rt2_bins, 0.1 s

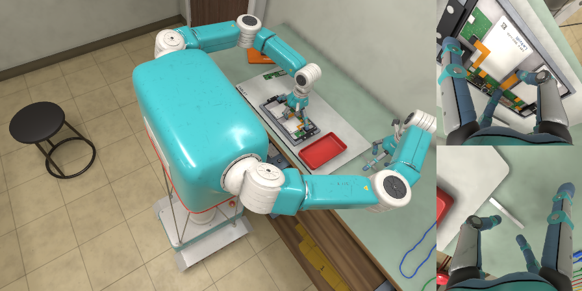R 599 -327 65, 1 0 -100, 5 -100 1, 40, tips 0 -26 123, 91 0 113, 0 27 123, -94 0 110. L 445 7 44, 1 0 -100, -100 -5 -1, 38, tips 0 25 123, 91 0 113, 0 -26 123, -89 0 114. Base. Camera -171 -426 889, 27 44 -85, 88 -48 3

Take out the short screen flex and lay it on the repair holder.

0 128 128 128 128 128 128 174 128 128 128 128 128 128 128 128 128 128 128 128 128 128 128 128 128 128 207 128 126 126 128 128 128 128 132 126 130 128 129 128 128 128
